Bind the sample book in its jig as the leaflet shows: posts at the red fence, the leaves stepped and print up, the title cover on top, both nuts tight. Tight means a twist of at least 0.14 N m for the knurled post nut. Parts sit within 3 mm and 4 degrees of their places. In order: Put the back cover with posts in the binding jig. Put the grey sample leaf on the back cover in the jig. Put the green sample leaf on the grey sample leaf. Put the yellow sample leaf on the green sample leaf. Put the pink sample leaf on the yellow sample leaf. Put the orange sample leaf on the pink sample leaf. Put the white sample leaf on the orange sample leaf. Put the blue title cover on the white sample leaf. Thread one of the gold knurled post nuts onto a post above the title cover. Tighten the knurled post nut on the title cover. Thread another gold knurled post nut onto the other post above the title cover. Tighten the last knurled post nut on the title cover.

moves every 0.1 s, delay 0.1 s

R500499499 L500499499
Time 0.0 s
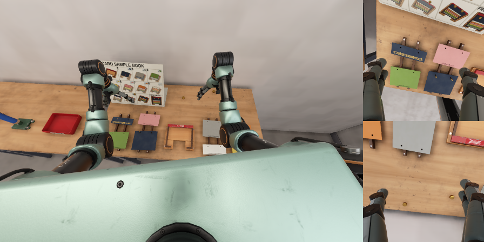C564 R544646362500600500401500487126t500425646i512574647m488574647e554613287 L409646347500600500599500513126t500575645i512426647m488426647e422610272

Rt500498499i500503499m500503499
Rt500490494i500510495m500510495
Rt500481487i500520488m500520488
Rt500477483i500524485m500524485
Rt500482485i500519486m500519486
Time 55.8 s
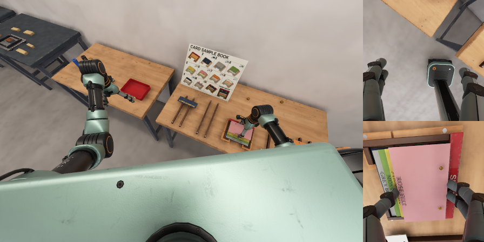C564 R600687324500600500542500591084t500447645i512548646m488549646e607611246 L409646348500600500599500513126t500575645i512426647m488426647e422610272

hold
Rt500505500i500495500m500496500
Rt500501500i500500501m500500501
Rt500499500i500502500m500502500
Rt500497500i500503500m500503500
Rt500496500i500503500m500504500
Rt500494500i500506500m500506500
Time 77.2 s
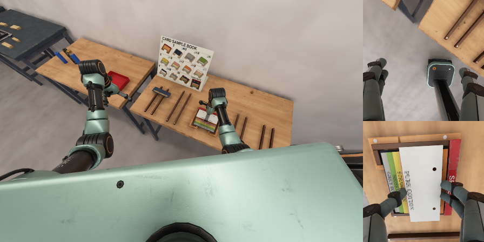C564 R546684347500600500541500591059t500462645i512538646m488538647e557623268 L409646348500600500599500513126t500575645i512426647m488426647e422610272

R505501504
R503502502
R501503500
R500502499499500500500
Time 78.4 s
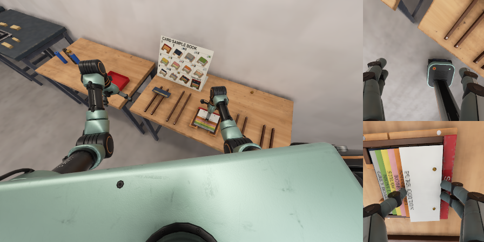C564 R548687350499600496541505591059t500462645i512538646m488538647e559621273 L409646347500600500599500513126t500575645i512426647m488426647e422610272

Rt500505500i500496500m500496500
Rt500499500i500499500m500499500
Rt500499500i500502500m500502500
Rt500498500i500503500m500503500
Rt500497500i500504500m500504500
Rt500495500i500505500m500505500
hold
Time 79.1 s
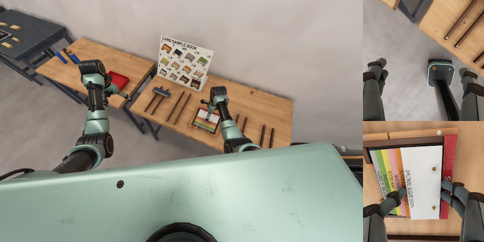C564 R548687350498600496541505591065t500459646i512540647m488540647e559621273 L409646347500600500599500513126t500575645i512426647m488426647e422610272

Rt500498500
Ri500501500
R500497499
R500491499
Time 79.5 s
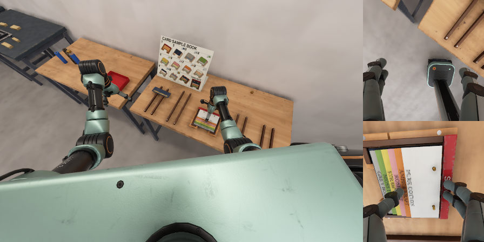C564 R548687350498600496541505591072t500455646i512544647m488544647e559621273 L409646347500600500599500513126t500575645i512426647m488426647e422610272

R500483499501501500500
R494480506502502499500t500501500i500499500m500499500
R484483518502503499500t500505500i500496500m500497500
R476489528503503499500t500503500i500497500
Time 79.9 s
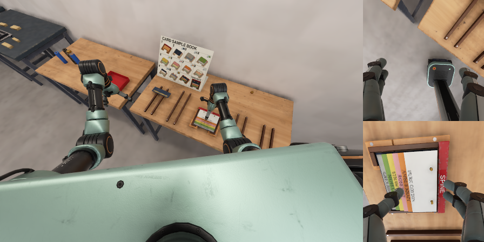C564 R546680352499600498543503590071t500455646i512544647m488544647e557621273 L409646348500600500599500513126t500575645i512426647m488426647e422610272

R475497530503503499500t500502500
R479501525502502499500t500506500i500495500m500495500
R486501516t500502500i500499500m500499500
R493500507501501500500t500505500i500496500m500496500
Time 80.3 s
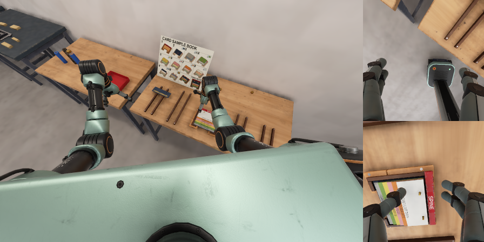C564 R536679364501600500546500589061t500461646i512539647m488540647e550615284 L409646347500600500599500513126t500575645i512426647m488426647e423610272

Rt500498500i500501500m500500499
R501499499501500500500m500500499
R501499499i500501500m500501500
hold
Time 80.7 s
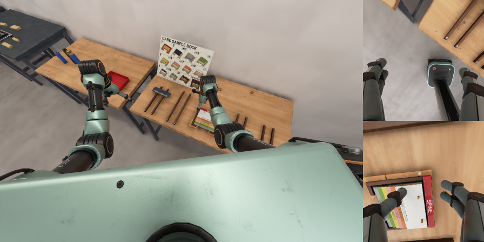C564 R535680365501600501546499589062t500460646i512539647m488539646e548613286 L409646347500600500599500513126t500575645i512426647m488426647e422610272

hold
hold
B503504500
B509512500
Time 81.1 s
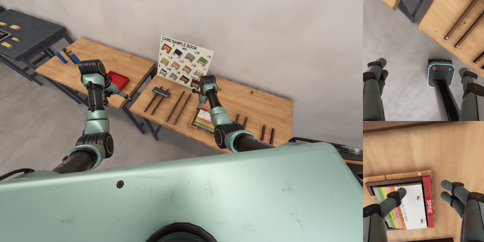C564 R535680365501600501546499589063t500460646i512539647m488539647e548613286 L409646347500600500599500513126t500575645i512426647m488426647e422610272

B516521500
B522529500
B527536500
B531542501
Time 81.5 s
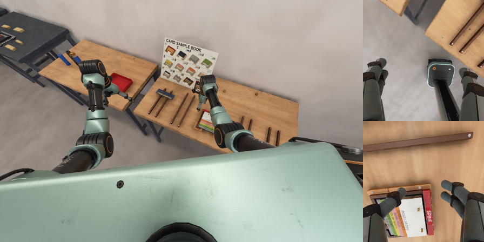C564 R534680366500600501546499589063t500460646i512539647m488539647e549613286 L408646348500600500599500513126t500575645i512426647m488426647e423610272

B535548501
B537551500
B540553500
B539553501
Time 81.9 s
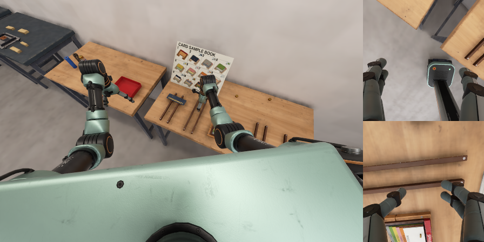C564 R534680366500600501546499589063t500460646i512539647m488539647e551613285 L409646348500600500599500513126t500575645i512426647m488426647e425610271

B538552501
B538551501
B535546500
B531542500
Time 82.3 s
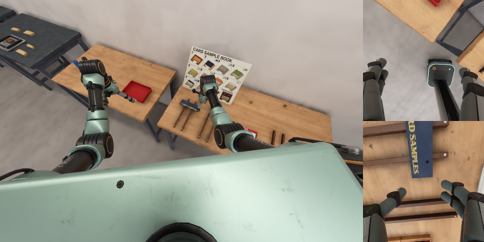C564 R535680365501600501546499589063t500460646i512539647m488539647e552613284 L409646347500600500599500513126t500575645i512426647m488426647e426610270

B526535501
B522529501
B516521500
B509513500
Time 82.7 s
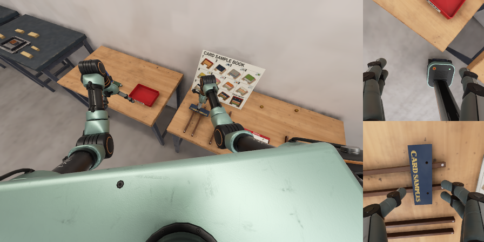C564 R535680365501600501546498589063t500460646i512539647m488539647e551613284 L409646347500600500599500513126t500575645i512426647m488426647e425610270

hold
hold
hold
hold
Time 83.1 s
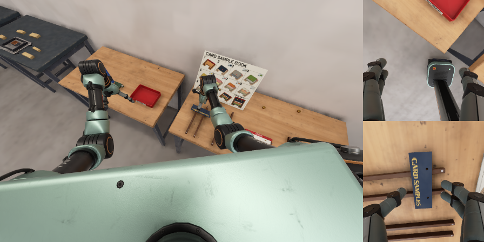C564 R535679365501600501546498589063t500460646i512539647m488539647e549613286 L409646347500600500599500513126t500575645i512426647m488426647e423610272

hold
hold
hold
hold
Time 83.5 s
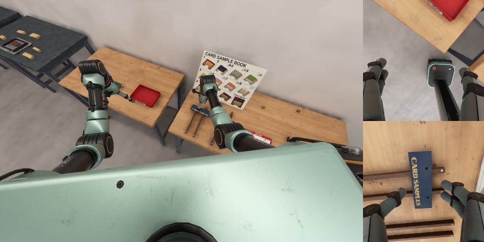C564 R535680365501600501546499589063t500460646i512539647m488539647e549613286 L409646347500600500599500513126t500575645i512426647m488426647e423610272

hold
hold
R503513496t500501500i500499500m500499500
R505526494t500505500i500496500m500497500
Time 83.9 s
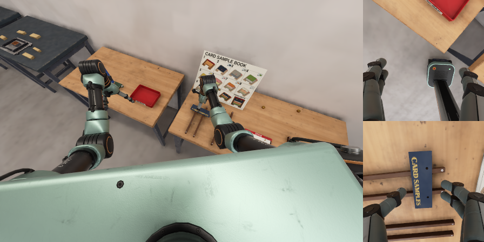C564 R535680365500600502546498589063t500460646i512539647m488539647e548613286 L409646347500600500599500513126t500575645i512426647m488426647e422610272

R504527494t500502500i500498500m500498500
R502521497t500503500i500497500m500497500
R501513499t500499500i500501500m500499500
R500506499i500501500
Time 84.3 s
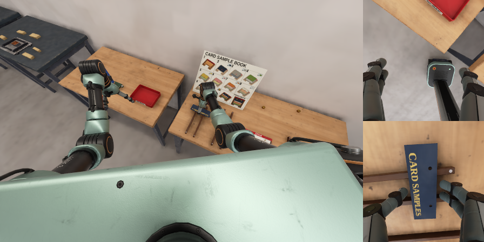C564 R536691364501600501546499589057t500463646i512537647m488537647e549613286 L409646347500600500599500513126t500575645i512426647m488426647e422610272

R500502498i500501500
hold
hold
Rt500504500i500496500m500496500
Rt500507500i500493500m500494500
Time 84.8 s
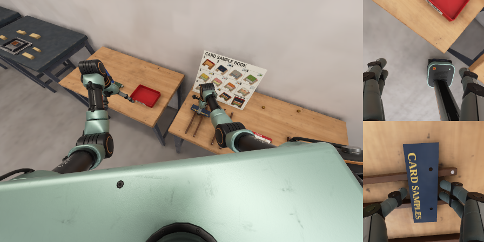C564 R536693364501600501546499589058t500462646i512537647m488537647e549613287 L409646347500600500599500513126t500575645i512426647m488426647e422610272

Rt500504500i500497500m500497500
Rt500503500i500497500m500497500
Rt500501500i500495500m500499500
hold
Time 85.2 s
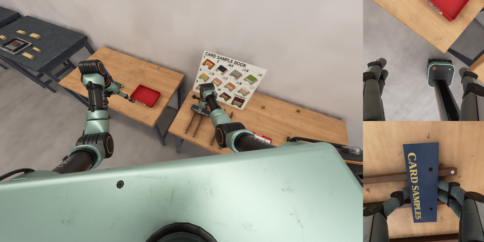C564 R536693364501600501546499589049t500466646i512533647m488533647e549613287 L409646347500600500599500513126t500575645i512426647m488426647e422610272

Rt500503499i500499499m500498499
Rt500507498i500498499m500496499
R500498499
R500493499t500506499i500496500
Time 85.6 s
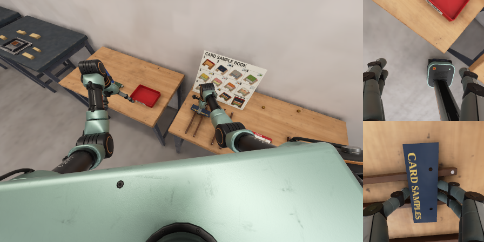C564 R536693364501600501546499589048t500468645i512532646m488532646e549613287 L409646347500600500599500513126t500575645i512426647m488426647e422610272

R501486498
R505477495
R511472492t500505499i500496499
R524479482499499500500
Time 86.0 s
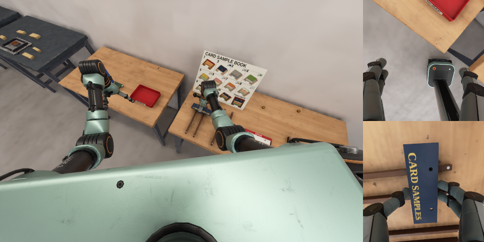C564 R537687363501600502546498589047t500468645i512532647m488532646e550614284 L409646347500600500599500513126t500575645i512426647m488426647e423610272

R538489472
R544497468
R545500467500499500500
R544501467
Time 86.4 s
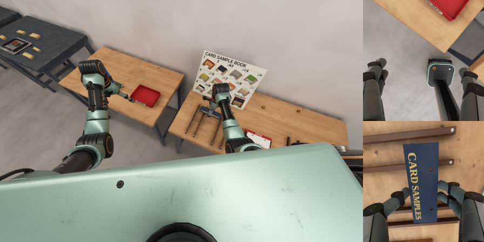C564 R553681352501600501545499589047t500468645i512532647m488532646e560621273 L409646347500600500599500513126t500575645i512426647m488426647e422610272

R544501467
R543500468499499500500
R542500468
R544501467
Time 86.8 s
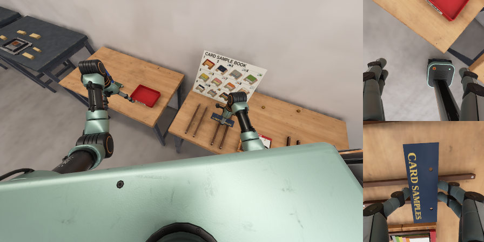C564 R570682340501600501544499590047t500468645i512532647m488532646e578623260 L409646348500600500599500513126t500575645i512426647m488426647e422610272

R543501468
R543500467500499501500
R543500468
R543500468499499500500
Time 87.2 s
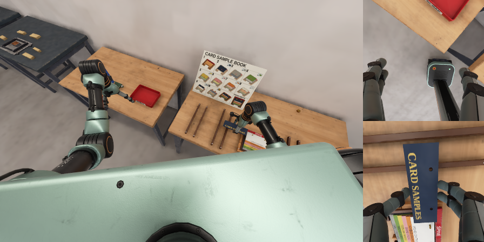C564 R592682324500600501543499590047t500468645i512532647m488532646e601615247 L409646348500600500599500513126t500575645i512426647m488426647e422610272

R542500468
R542500468
R541500468
R535500473500499500500
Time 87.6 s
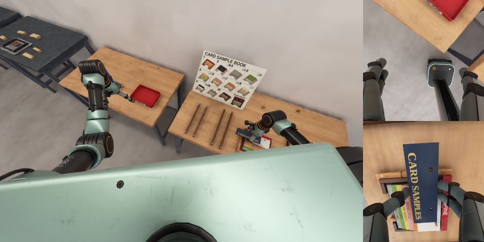C564 R610683311500600500542500591047t500468645i512532647m488532646e621598239 L409646348500600500599500513126t500575645i512426647m488426647e422610273

R527499480
R516499487
R509499492
R504499495
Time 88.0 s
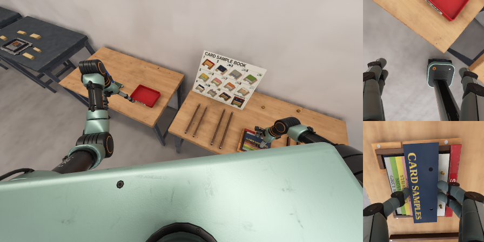C564 R620683304500600500542500591047t500468645i512532647m488532646e632581238 L408646348500600500599500513126t500575645i512426647m488426647e422610273

hold
R499498499
hold
hold
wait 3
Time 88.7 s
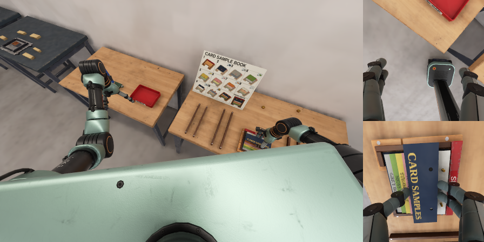C564 R621683303500600500542500591047t500468645i512532647m488532646e633580238 L409646348500600500599500513126t500575645i512426647m488426647e422610273

hold
R503499503t500508499i500493499m500494499
R506500507m500493499
R506500508t500509498
R505501506m500493499
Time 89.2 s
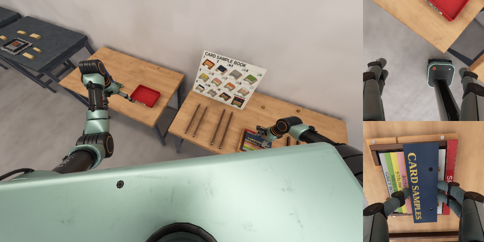C564 R623684306500600500542500591047t500468645i512532647m488532646e632582239 L409646348500600500599500513126t500575645i512426647m488426647e422610273

R505501504t500509498
R503501504
R502502502
R500502500
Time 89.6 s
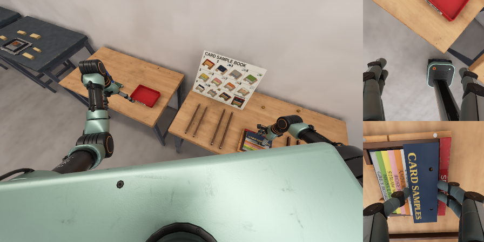C564 R625685308500600500542500591047t500468645i512532647m488532646e630585239 L409646348500600500599500513126t500575645i512426647m488426647e422610273

R500502499500500500500
R500502499499500501500
R499501499498500501500
R499500499498500501500
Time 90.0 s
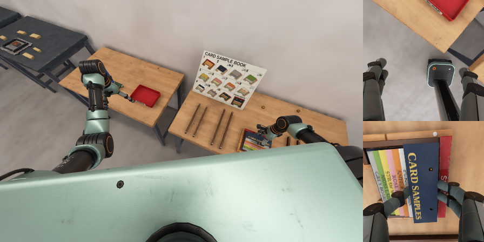C564 R625686308499600499542501591047t500468645i512532647m488532646e629588239 L409646348500600500599500513126t500575645i512426647m488426647e422610273

R499499499498500501500
R499499500498500501500
hold
R499499499
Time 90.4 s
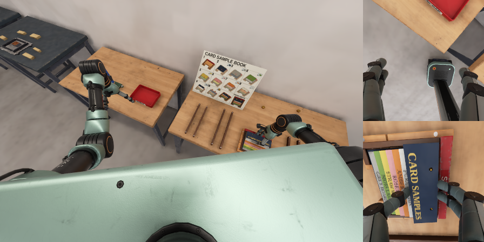C564 R625686308498600496542505591047t500468645i512532647m488532646e627590240 L409646348500600500599500513126t500575645i512426647m488426647e422610273

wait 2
Rt500504499i500496499m500496499
Rt500499500i500499500m500499500
Rt500499500i500502500m500502500
Rt500498500i500503500m500503500
Rt500497500i500504500m500504500
Rt500495500i500505500m500505500
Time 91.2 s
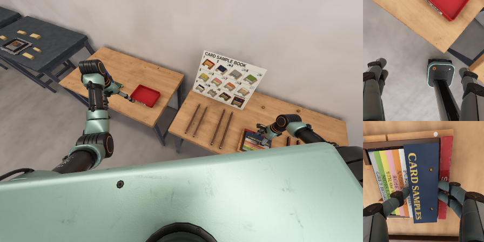C564 R625686308498600495542505591051t500466645i512534647m488534646e627590241 L409646348500600500599500513126t500575645i512426647m488426647e422610273

Ri500503500m500503500
R500499499
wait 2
R500498499
R499496499
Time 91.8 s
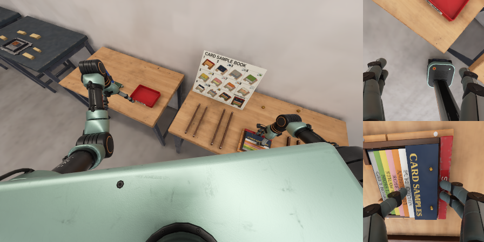C564 R625686308498600495542505591059t500462645i512537647m488537646e627590241 L409646348500600500599500513126t500575645i512426647m488426647e422610273

R499491499
R500484498501500499500
R500479498502500499500
R500476498503500499500
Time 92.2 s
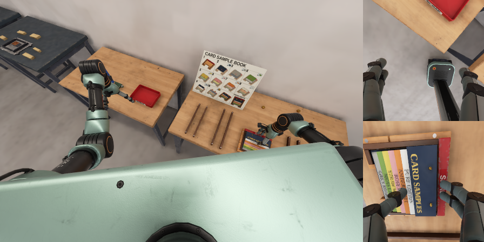C564 R626683308498600496542504591059t500461645i512537647m488537646e630586241 L409646348500600500599500513126t500575645i512426647m488426647e422610273

R500475499503500499500
R498478499502500499500
R497487499
hold
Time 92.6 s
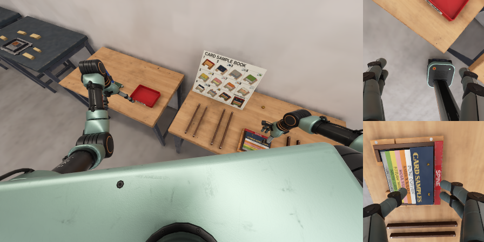C564 R626674309500600500542500591059t500461645i512537647m488537646e638564249 L409646348500600500599500513126t500575645i512426647m488426647e422610273

hold
hold
hold
hold
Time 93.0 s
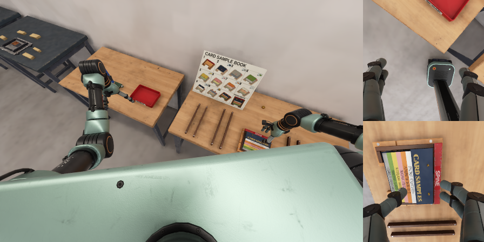C564 R625673308500600500542500591059t500461645i512537647m488537646e638561250 L409646348500600500599500513126t500575645i512426647m488426647e422610272

R500498498
hold
R500498498
hold
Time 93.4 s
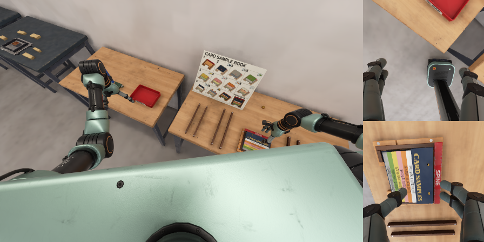C564 R625673308500600500542500591059t500461645i512537647m488537646e638560251 L409646348500600500599500513126t500575645i512426647m488426647e422610273

hold
hold
R499498498t500496501i500504501m500503501
Rt500487503i500513503m500513503
Rt500478503i500526502m500524502
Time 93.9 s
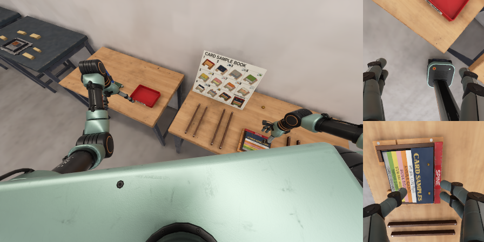C564 R625673308500600500542500591060t500461646i512538647m488538647e638560251 L409646348500600500599500513126t500575645i512426647m488426647e422610273

Rt500469499i500526500m500526500
Rt500479498i500523497m500523497
Rt500488497
Rt500493498m500507498
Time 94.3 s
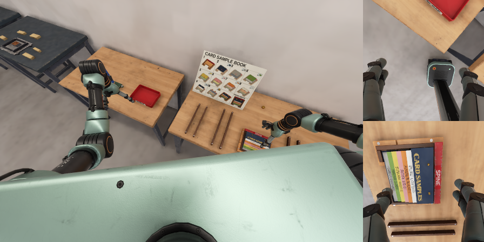C564 R625673308500600500542500591120t500430647i512568648m488567648e638560251 L409646348500600500599500513126t500575645i512426647m488426647e422610273

Rt500496499
R500498499500499500500t500501500i500499500m500498500
R507495502500486500500t500513500i500490500m500489500
R516492505500467500500i500488500m500488500
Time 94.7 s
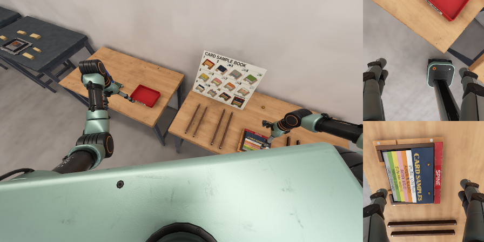C564 R626673308500600500541500591126t500425646i512573647m488572646e638560251 L409646348500600500599500513126t500575645i512426647m488426647e422610273

R522490508500457500500t500510499i500490499m500489500e500478521
R522490509500456500500t500507500i500490500m500489500
R522490508500457500500t500506500i500489500m500488500
R522489507500457500500t500505500i500489500m500488500
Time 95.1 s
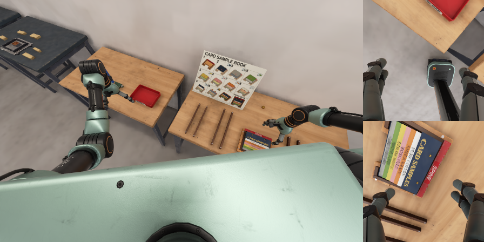C564 R633670312500600500493500600104t500438646i512560647m488559647e638553258 L409646348500600500599500513126t500575645i512426647m488426647e422610273

R522489507500457500500t500506500i500489500m500488497e500510491
R521489507500456500500t500507499i500489495m500488491e500521485
R521490507500455500500t500508500i500489491m500487486e499523487
R522490508500455499500t500509499i500487485m500489488e497522491
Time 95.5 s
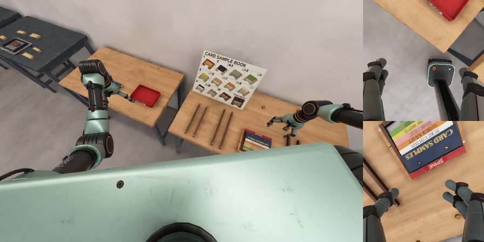C564 R644666316500600499429500570078t500447646i512545646m488541643e638557255 L409646348500600500599500513126t500575645i512426647m488426647e422610272

R522490509500454500500t500509495i500489489m500490493e496524494
R521490508500455500500t500510491i500489493m500492497e495522498
R522490508501455500500t500510488i500496498m500497499
R522490508501456499500t500511489i500496499m500497499
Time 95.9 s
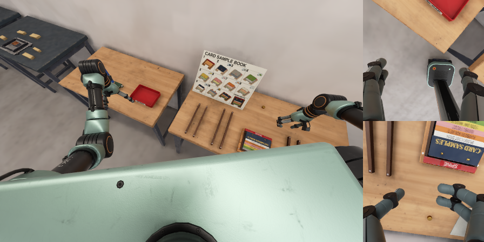C564 R653662320499600499401500517055t500457643i512530632m488528632e637566253 L409645348500600500599500513126t500575645i512426647m488426647e422610273

R522490508500455499500t500509493i500497500
R520490508500458499500t500507497m500498500
R516492506500466500500t500502501i500499500m500499500
R508495503500480500500t500496503i500498499m500497500
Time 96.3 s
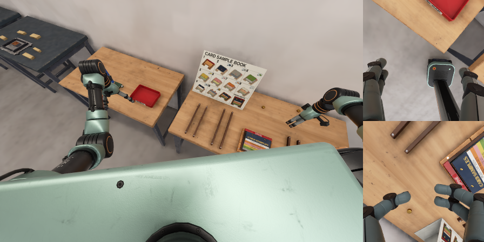C564 R664658325500600500416500446036t500471630i512525631m488525630e634574256 L409646348500600500599500513126t500575645i512426647m488426647e422610273

R501498500t500503499i500499499m500499500
Rt500504498
Rm500501500
hold
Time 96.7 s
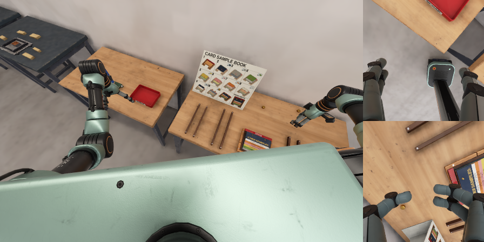C564 R666657326499600499426499432033t500473630i512524630m488523630e633576257 L409646348500600500599500513126t500575645i512426647m488426647e422610272

Ri500500501
hold
R498499499
hold
hold
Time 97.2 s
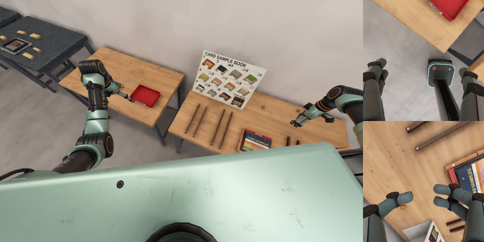C564 R666657326500600499426499433032t500475629i512524631m488524631e633576258 L408646348500600500599500513126t500575645i512426647m488426647e422610272

hold
B499498501
B495492505
B491485509
B487478513
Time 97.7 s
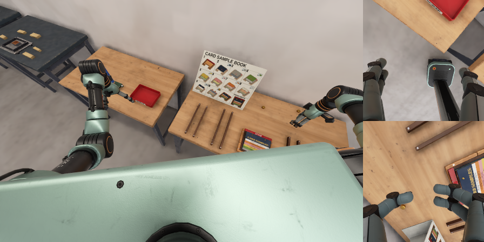C564 R666657326500600499426499433032t500475629i512524631m488524631e634576257 L409646347500600500599500513126t500575645i512426647m488426647e423610272

B483472517
B479466521
R501499498 B476460524
B473455527
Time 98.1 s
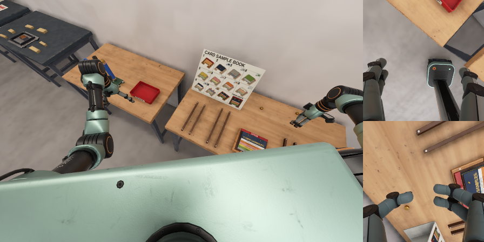C564 R666657326500600499426500433032t500475629i512524631m488524631e634576257 L409646347500600500599500513126t500575645i512426647m488426647e422610272

B471450530
B469445533
B468444534
B465441536
